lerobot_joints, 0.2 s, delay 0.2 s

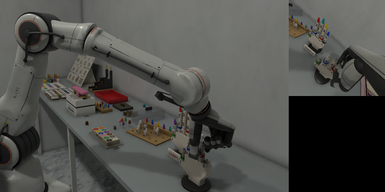R joints 68 14 99 25 59 -91, 394 -490 118, 3 2 -100, 97 -26 3, 15, tips 24 41 154, 24 92 156, 9 61 105, -14 57 93, -30 55 84. Torso joints 353. Base. Camera -328 -705 508, 82 50 -26, 53 -85 2
{"j1.pos": 68.2, "j2.pos": 13.9, "j3.pos": 98.9, "j4.pos": 25.4, "j5.pos": 59.3, "j6.pos": -90.8, "grip.pos": 11, "thumb_x.pos": 24.1, "thumb_y.pos": 40.9, "thumb_z.pos": 154.4, "index_x.pos": 24.4, "index_y.pos": 92.1, "index_z.pos": 156.4, "middle_x.pos": 9.1, "middle_y.pos": 61.4, "middle_z.pos": 105.3, "ring_x.pos": -13.7, "ring_y.pos": 56.7, "ring_z.pos": 92.8, "little_x.pos": -30.2, "little_y.pos": 55.4, "little_z.pos": 84.1, "t1.pos": 353.5, "forward.pos": 0.0, "left.pos": 0.0, "turn_left.pos": 0.0}

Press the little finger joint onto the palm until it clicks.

{"j1.pos": 68.1, "j2.pos": 12.8, "j3.pos": 97.0, "j4.pos": 23.1, "j5.pos": 61.9, "j6.pos": -89.0, "grip.pos": 11, "thumb_x.pos": 24.2, "thumb_y.pos": 40.5, "thumb_z.pos": 154.4, "index_x.pos": 24.2, "index_y.pos": 91.7, "index_z.pos": 156.2, "middle_x.pos": 9.1, "middle_y.pos": 61.6, "middle_z.pos": 105.6, "ring_x.pos": -13.8, "ring_y.pos": 56.5, "ring_z.pos": 92.7, "little_x.pos": -30.2, "little_y.pos": 55.4, "little_z.pos": 84.5, "t1.pos": 353.5, "forward.pos": 0.0, "left.pos": 0.2, "turn_left.pos": 0.0}
